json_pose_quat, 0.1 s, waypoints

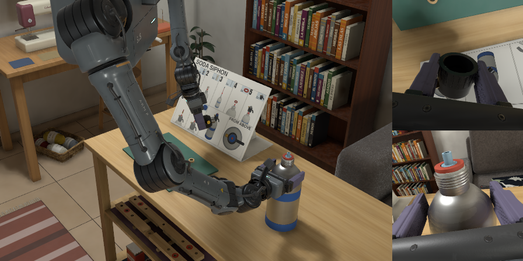R 481 79 982, 52 85 -7, 85 -52 0, 91. L 153 435 915, 25 6 -97, -38 92 -4, 51. Base. Camera 438 -1180 1847, -16 85 -51, 98 18 0
{"right": {"position": [0.481, 0.079, 0.982], "rotation": [0.335, -0.638, -0.357, -0.594], "gripper": 0.091}, "left": {"position": [0.153, 0.435, 0.915], "rotation": [0.128, -0.196, 0.972, 0.005], "gripper": 0.051}, "base": [0.000, 0.000, 0.000]}

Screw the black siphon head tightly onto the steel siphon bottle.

{"right": {"rotation": [0.332, -0.639, -0.355, -0.597], "gripper": 0.081}, "left": {"position": [0.195, 0.394, 0.933], "rotation": [0.210, -0.129, 0.969, 0.008], "gripper": 0.041}}
